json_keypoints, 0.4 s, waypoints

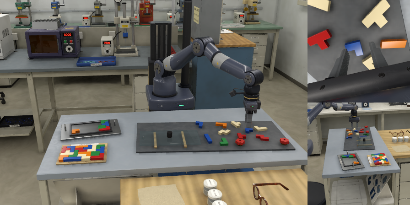R 616 325 52, 0 0 -100, -97 25 0, 43. Base. Camera 1923 -259 716, -92 9 -38, 10 99 0
{"arm": {"points": [616.5, 324.9, 172.1, 646.3, 317.2, 52.0, 585.7, 332.7, 52.3]}, "base": [0.0, 0.0, 0.000]}

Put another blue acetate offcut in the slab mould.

{"arm": {"points": [625.3, 321.3, 167.0, 654.9, 312.9, 46.9, 594.5, 329.5, 47.2]}, "base": [-0.1, 0.2, 0.000]}
